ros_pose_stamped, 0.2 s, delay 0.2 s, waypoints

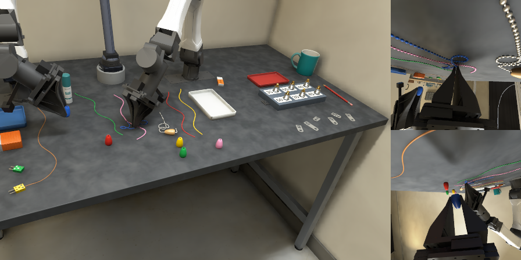R 298 -214 76, 29 76 -58, -94 35 0, 19. L 326 -21 13, 29 -59 -75, 90 44 0, 3. Camera 1101 -306 582, -69 44 -57, 46 88 12
right_pose: {position: {x: 0.2981, y: -0.2144, z: 0.0758}, orientation: {x: -0.506, y: 0.731, z: 0.260, w: 0.377}}
right_gripper: {position: 0.0188}
left_pose: {position: {x: 0.3259, y: -0.0206, z: 0.0133}, orientation: {x: 0.493, y: 0.795, z: -0.187, w: 0.301}}
left_gripper: {position: 0.0030}

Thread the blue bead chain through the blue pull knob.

right_pose: {position: {x: 0.2979, y: -0.2144, z: 0.0760}, orientation: {x: -0.505, y: 0.732, z: 0.261, w: 0.377}}
right_gripper: {position: 0.0180}
left_pose: {position: {x: 0.3255, y: -0.0209, z: 0.0136}, orientation: {x: 0.494, y: 0.795, z: -0.188, w: 0.298}}
left_gripper: {position: 0.0027}
